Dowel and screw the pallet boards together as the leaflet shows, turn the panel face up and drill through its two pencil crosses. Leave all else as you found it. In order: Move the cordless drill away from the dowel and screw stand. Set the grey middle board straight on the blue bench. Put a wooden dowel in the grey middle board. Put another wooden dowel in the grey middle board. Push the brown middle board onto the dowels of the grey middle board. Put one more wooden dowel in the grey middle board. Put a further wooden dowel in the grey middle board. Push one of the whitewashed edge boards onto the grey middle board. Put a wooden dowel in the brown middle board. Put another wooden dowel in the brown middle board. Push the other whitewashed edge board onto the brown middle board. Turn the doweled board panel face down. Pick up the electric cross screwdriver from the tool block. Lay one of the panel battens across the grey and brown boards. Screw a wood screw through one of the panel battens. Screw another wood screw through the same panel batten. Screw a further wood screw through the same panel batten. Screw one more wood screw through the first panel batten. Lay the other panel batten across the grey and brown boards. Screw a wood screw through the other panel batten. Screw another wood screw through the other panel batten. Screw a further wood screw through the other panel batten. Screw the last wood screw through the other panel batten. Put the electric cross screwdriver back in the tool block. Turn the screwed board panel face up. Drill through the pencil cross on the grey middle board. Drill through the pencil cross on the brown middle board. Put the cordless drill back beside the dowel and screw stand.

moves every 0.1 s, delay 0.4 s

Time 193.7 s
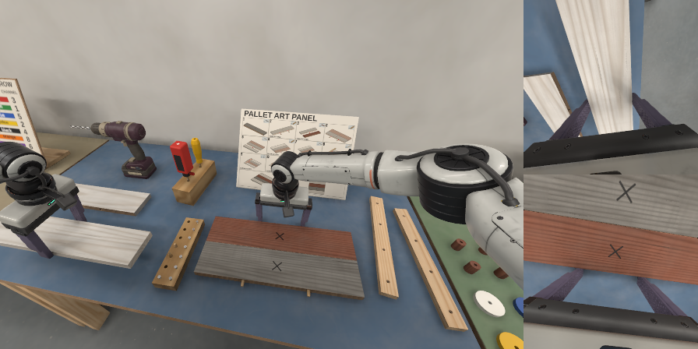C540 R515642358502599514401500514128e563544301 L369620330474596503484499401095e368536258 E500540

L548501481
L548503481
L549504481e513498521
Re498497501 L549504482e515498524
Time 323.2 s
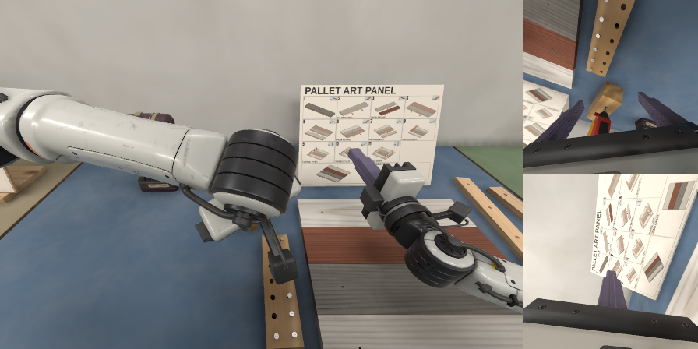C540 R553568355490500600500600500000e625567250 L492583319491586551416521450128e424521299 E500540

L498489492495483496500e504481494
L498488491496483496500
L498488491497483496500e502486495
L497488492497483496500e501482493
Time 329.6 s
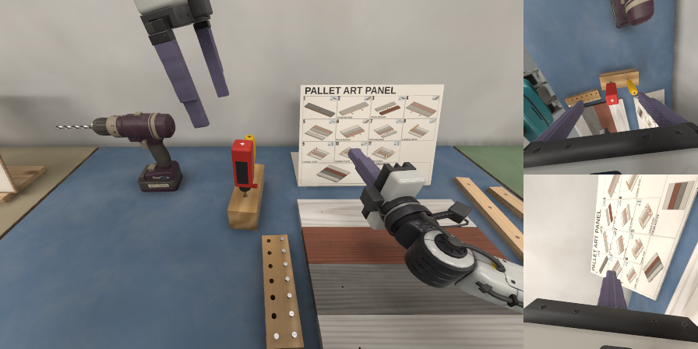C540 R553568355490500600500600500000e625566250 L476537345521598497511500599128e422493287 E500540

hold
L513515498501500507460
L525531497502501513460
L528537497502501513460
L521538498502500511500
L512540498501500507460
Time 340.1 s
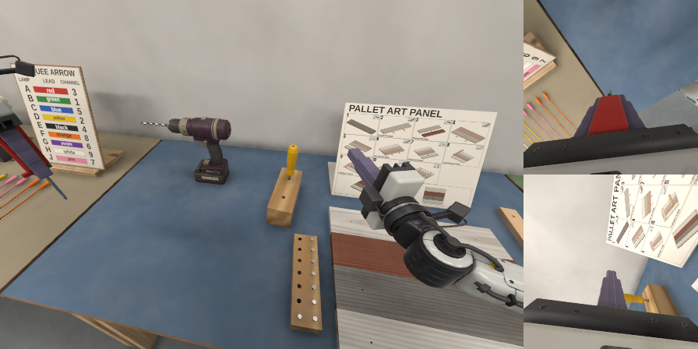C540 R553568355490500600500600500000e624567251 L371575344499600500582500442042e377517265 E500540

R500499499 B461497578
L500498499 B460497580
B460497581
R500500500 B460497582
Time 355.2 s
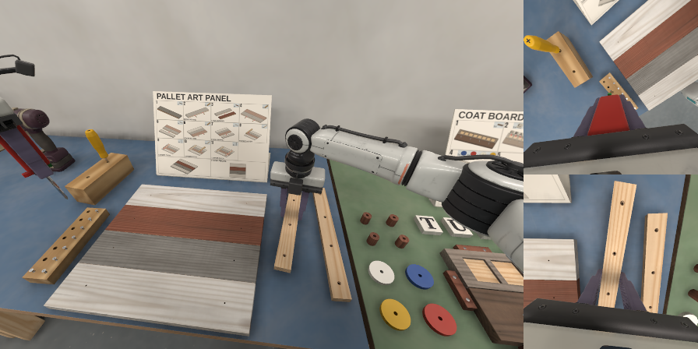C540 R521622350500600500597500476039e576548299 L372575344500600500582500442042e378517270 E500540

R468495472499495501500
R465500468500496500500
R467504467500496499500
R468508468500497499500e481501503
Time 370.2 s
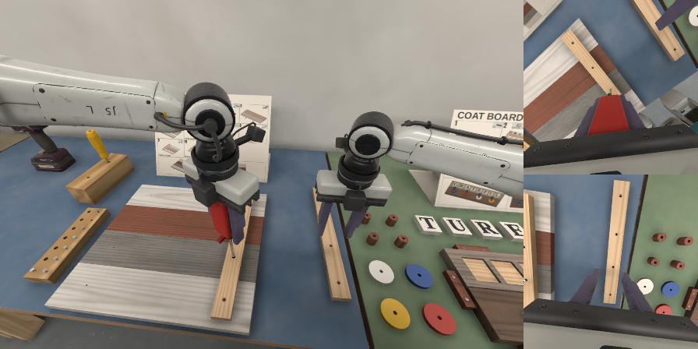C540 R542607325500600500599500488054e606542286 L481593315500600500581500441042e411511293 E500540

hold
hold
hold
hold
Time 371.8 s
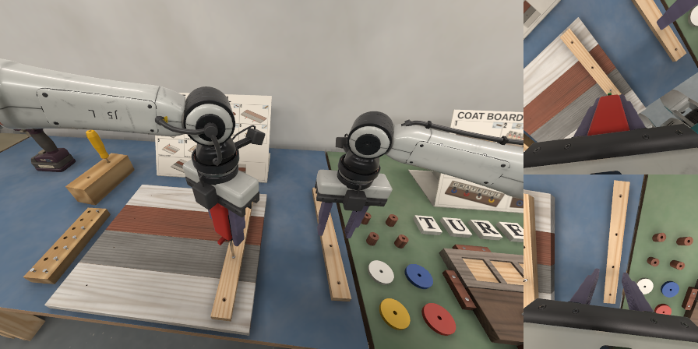C540 R542607325500600500599500488054e606542286 L481595315500600500581500442042e411512293 E500540

L499515500
L499515500
L499516500
hold
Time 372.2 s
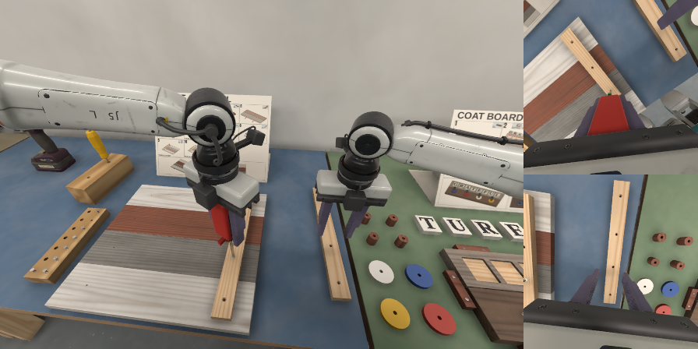C540 R542607325500600500599500488054e606542286 L481595315500600500581500442042e411512293 E500540

L499515500
hold
hold
hold
hold
L499516500
hold
L499515500
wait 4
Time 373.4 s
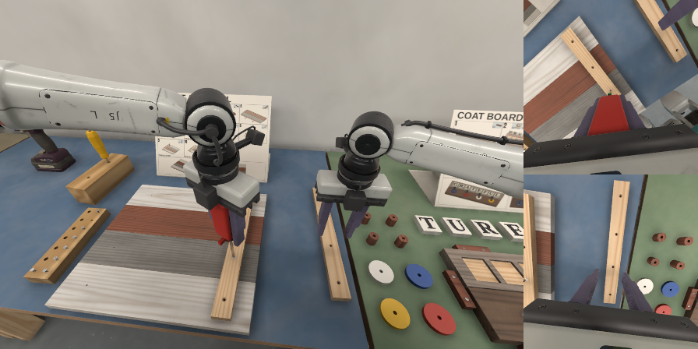C540 R542607325500600500599500488054e606542286 L481595315500600500582500443042e411512294 E500540

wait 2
L499509500
L498501500
L493490501
L486480502
L469478506
L457485509
L450492511
L449495511e467504479
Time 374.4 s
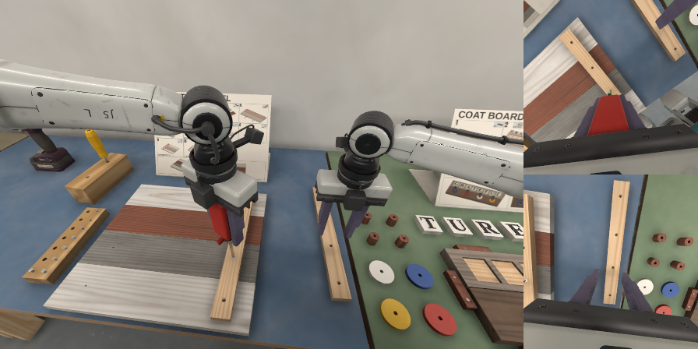C540 R542607325500600500599500488054e606542285 L480594315501600500580499441042e409512292 E500540

L450497511500501500500e470504478
L450498511
L449498511
L448498511500500501500
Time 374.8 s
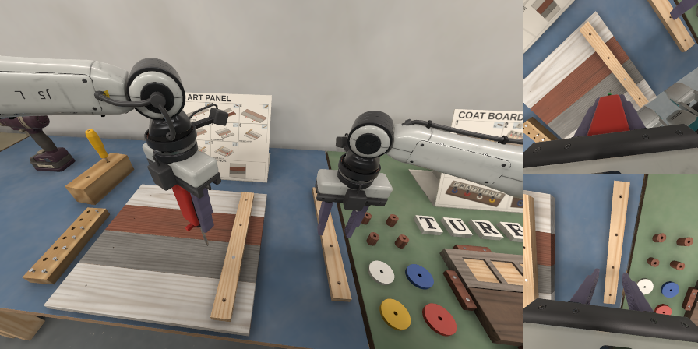C540 R542607325500600500599500488054e606542285 L466587318500600500580500441042e396511285 E500540

L449498511
L449498511
L450498511e487505484
L449498511e490502486
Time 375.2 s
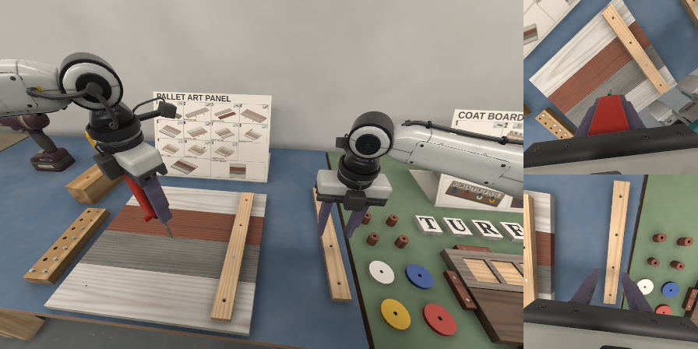C540 R542607325500600500599500488054e606542285 L440586323501600500580499440042e383515274 E500540

L449497511
L450498510500501501500
L451499510
L453501510
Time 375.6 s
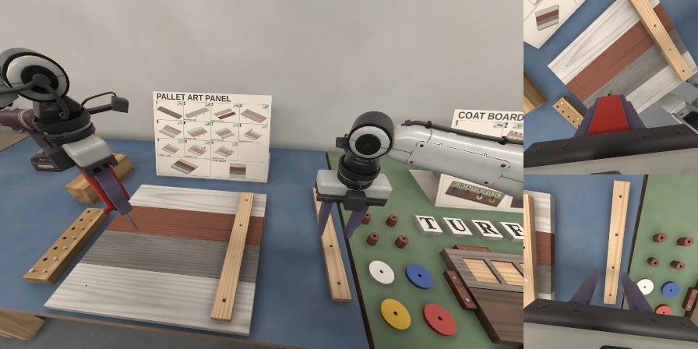C540 R542607325500600500599500488054e606542285 L418586328501600500580499440042e375519266 E500540

L458504509
L463507509
L467510508
L472511506
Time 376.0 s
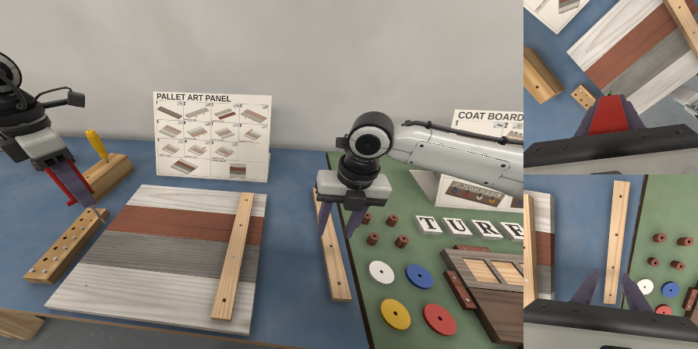C540 R542607325500600500599500488054e606542285 L395585333501600500579499439042e372521262 E500540

L481510504
L491507503
L497504501
hold
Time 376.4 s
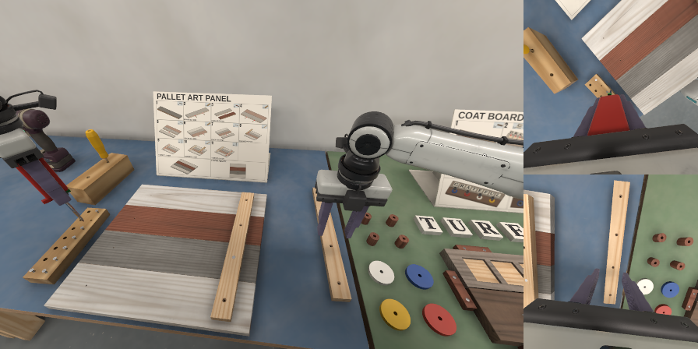C540 R542607325500600500599500488054e606542285 L378588337501600499579499439042e372523262 E500540

hold
hold
hold
L504500497500499500500
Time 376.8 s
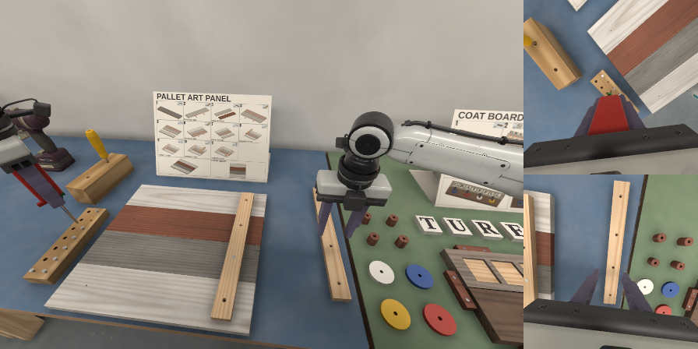C540 R542608325500600500599500488054e606542285 L373592338500600500579500439042e372525263 E500540

L508502495500498500500
L507502496
L505503498500499499500
L503503499
L501503499e500498499
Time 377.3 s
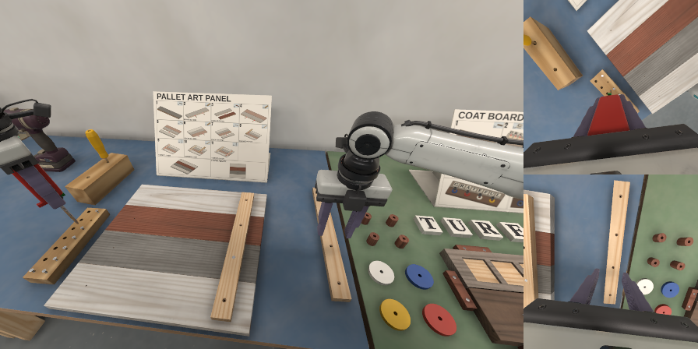C540 R542608325500600500599500488054e606542285 L373593338500600500580500439042e371525263 E500540

L500503500e500498498
L500504500500500500500
hold
hold
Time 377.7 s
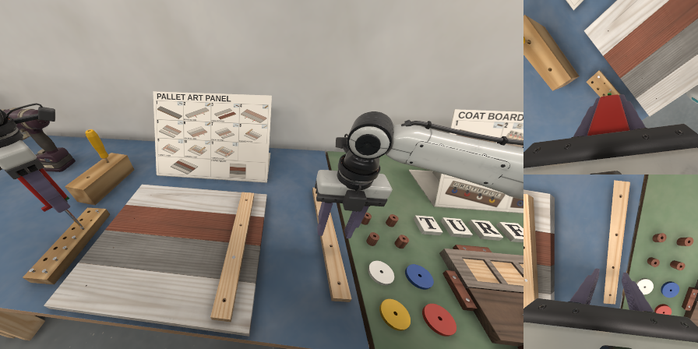C540 R542608325500600500599500488054e606542285 L375594336501600500581499441042e371526262 E500540

hold
hold
hold
hold
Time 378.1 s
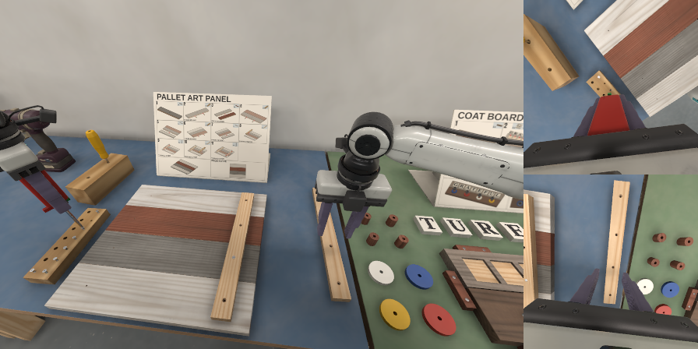C540 R542608325500600500599500488054e606542285 L375595337500600500581500441042e371525262 E500540

hold
L500495499
L501488499
L503477501
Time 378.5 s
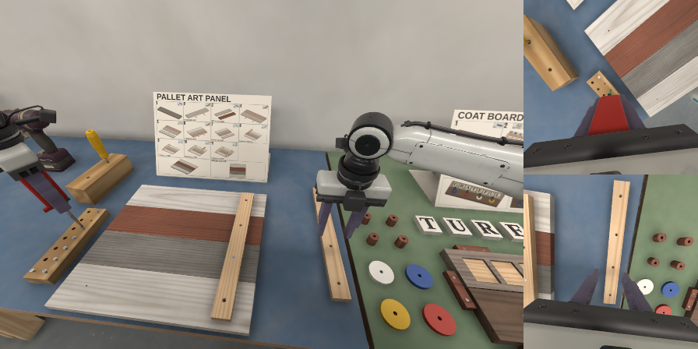C540 R542608325500600500599500488054e606542285 L375595337500600500581500441042e371525262 E500540

L509470501
L523472501
L537479501
L546485502e508489509
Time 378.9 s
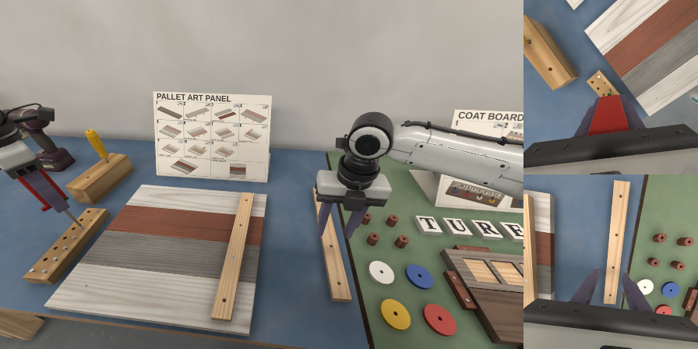C540 R542608325500600500599500488054e606542285 L375593336501600500581499441042e371525261 E500540

L550490502e510489511
L551495501e511492513
L552498501e513493515
L552499502e515493517
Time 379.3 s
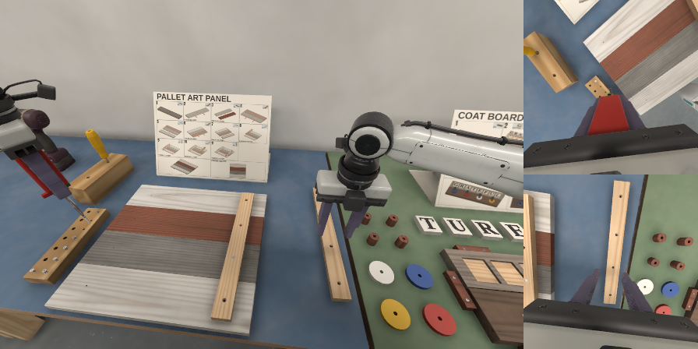C540 R542608325500600500599500488054e606542285 L385582337500600500581500441042e372521263 E500540

L552499502e517493518
L552499502e519493519
L552499502e522493520
L552499502e524493520
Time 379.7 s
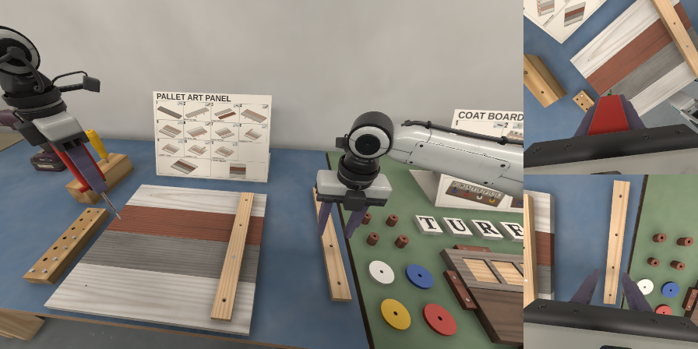C540 R542607325500600500599500488054e606542285 L407580337500600500581500441042e378517269 E500540

L551499502
L551499502
L551499501
L550499501
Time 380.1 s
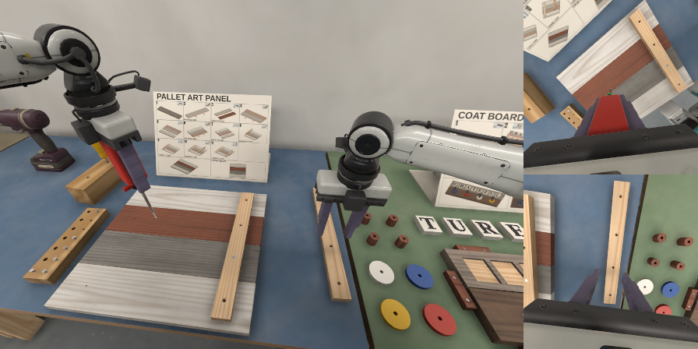C540 R542607325500600500599500488054e606542285 L431580338500600500581500441042e386513278 E500540

L548500502
L543503502
L539505501e529498511
L536506501
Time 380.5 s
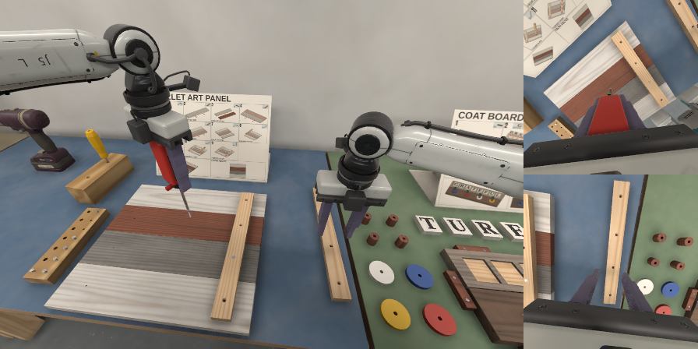C540 R542608325500600500599500488054e606542285 L451580339500600500581500441042e399511287 E500540

L531505501
L519503501
hold
hold
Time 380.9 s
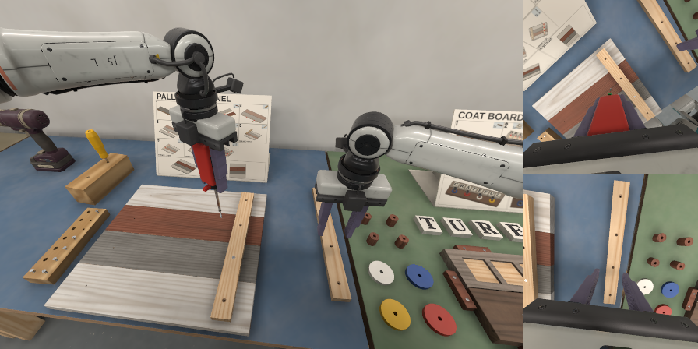C540 R542608325500600500599500488054e606542285 L473582339500600499581500441042e414511293 E500540

hold
hold
L504505497
L506511494500500501500
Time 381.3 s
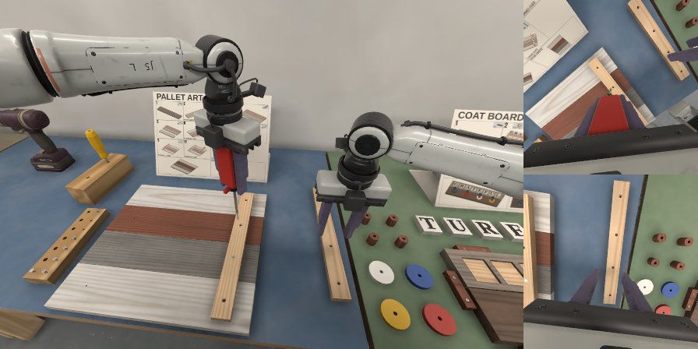C540 R542608325500600500599500488054e606542285 L482583340500600500581500441042e421512296 E500540

L505514495
L502512498
L500511500
L499510500
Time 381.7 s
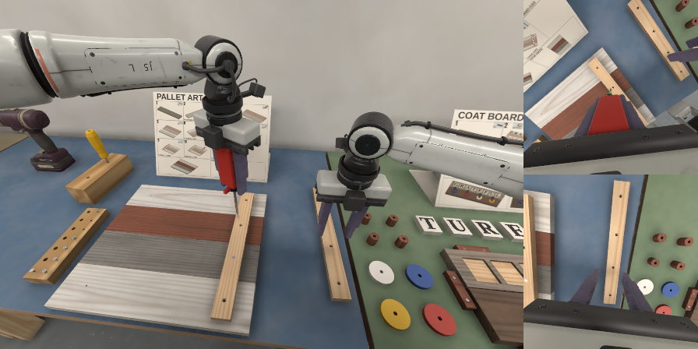C540 R542608325500600500599500488054e606542285 L482584340501600500581499441042e421512296 E500540

L499507500
L500504500
L500503500
L500504500
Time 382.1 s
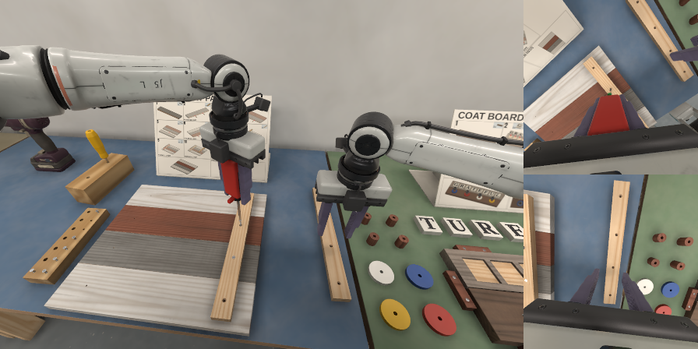C540 R542608325500600500599500488054e606542285 L484590338500600500581500441042e422514297 E500540

L500505500
hold
hold
hold
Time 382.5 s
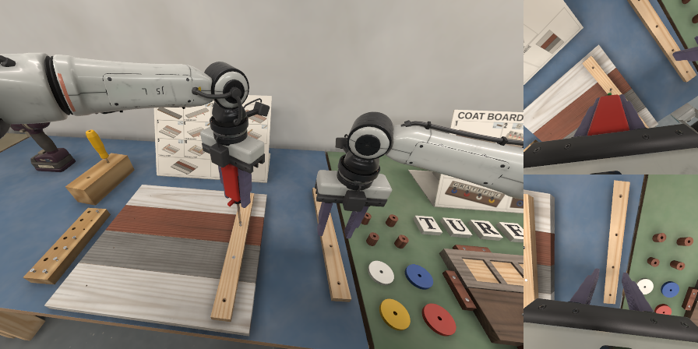C540 R542608325500600500599500488054e606542285 L483592339500600500581500441042e422515297 E500540

hold
L499505500
hold
hold
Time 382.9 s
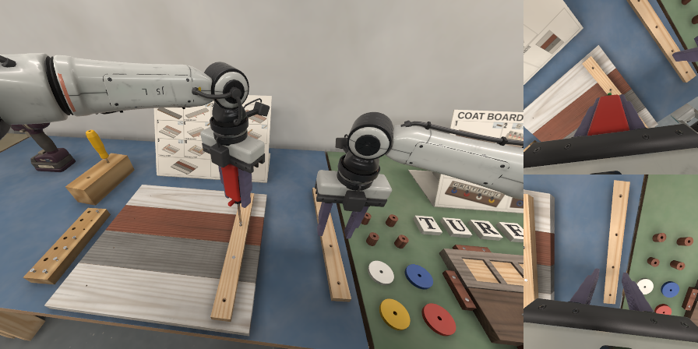C540 R542608325500600500599500488054e606542285 L484592339500600500581500441042e422516297 E500540

hold
hold
hold
hold
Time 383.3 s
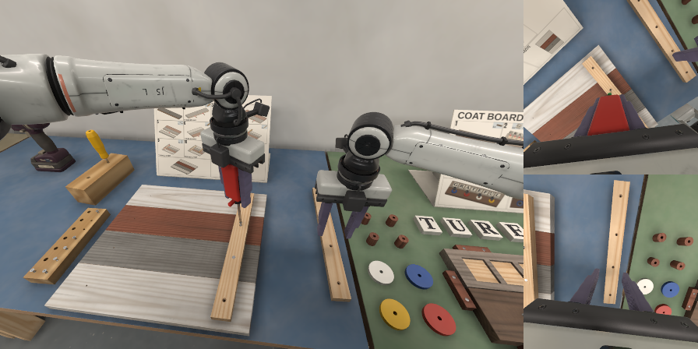C540 R542608325500600500599500488054e606542285 L484593339500600500581500441042e422516297 E500540

hold
hold
hold
hold
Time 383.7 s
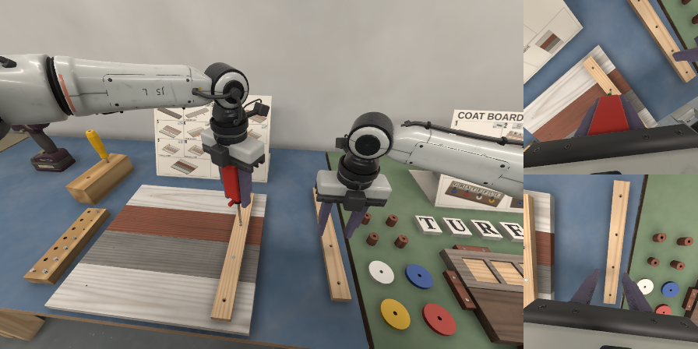C540 R542608325500600500599500488054e606542285 L484593339500600500581500441042e422516297 E500540

hold
L499507500
L499509500
L499512500
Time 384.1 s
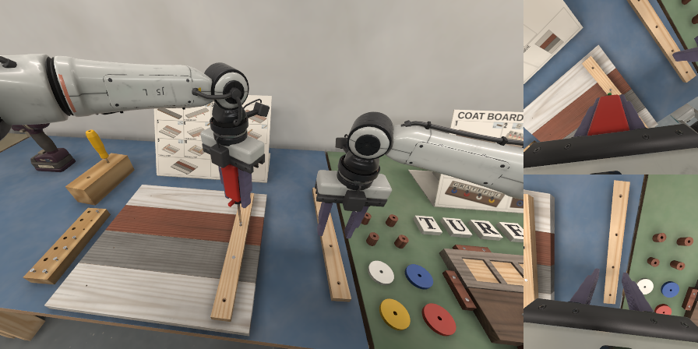C540 R542608325500600500599500488054e606542285 L484593339500600500581500441042e422516297 E500540

L499515500
L499516500
L499517500
L499517500500501500500
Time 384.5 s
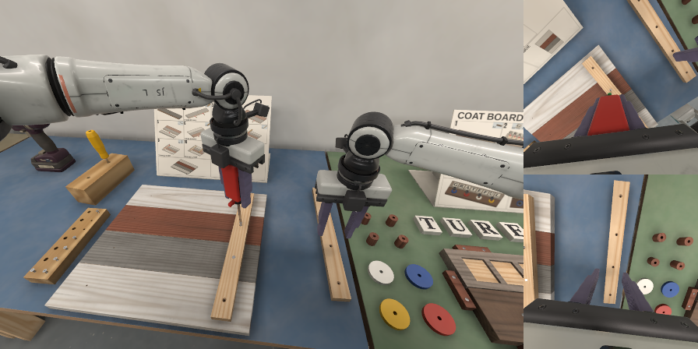C540 R542608325500600500599500488054e606542286 L484593339500600500581500441042e422516298 E500540

L499517500
hold
hold
hold
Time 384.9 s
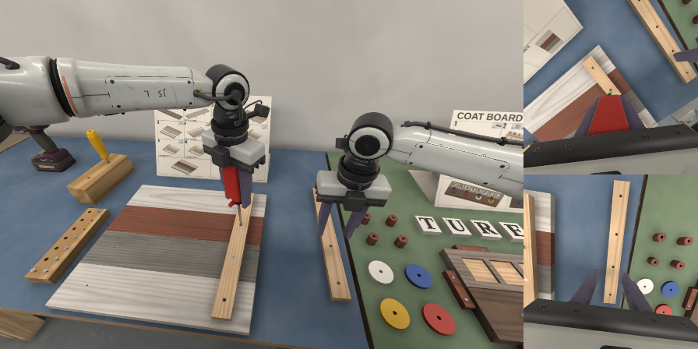C540 R542608325500600500599500488054e606542286 L484593339500600500581500442042e422516298 E500540

hold
hold
hold
hold
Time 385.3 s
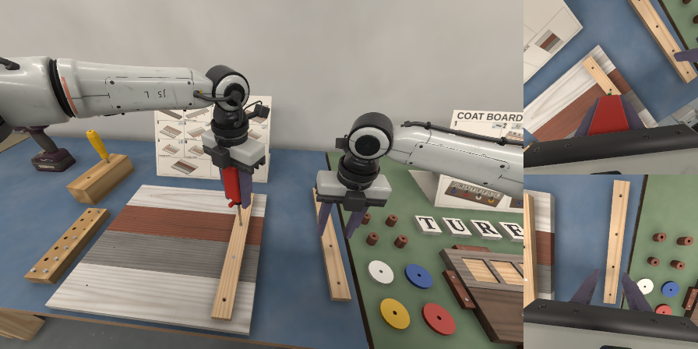C540 R542608325500600500599500488054e606542286 L484593339500600500581500441042e422516298 E500540

hold
hold
hold
hold
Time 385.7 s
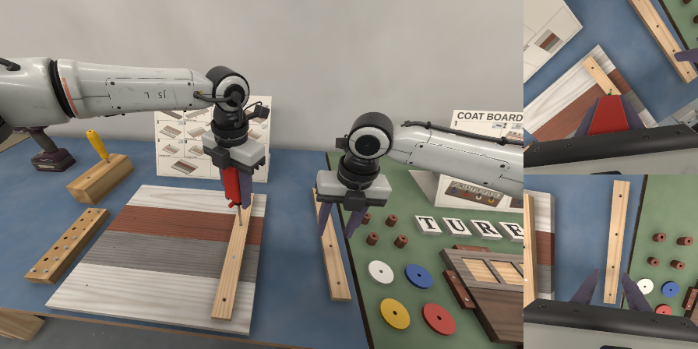C540 R542608325500600500599500488054e606542286 L484594339500600500581500442042e422516298 E500540

L499513500
hold
hold
hold
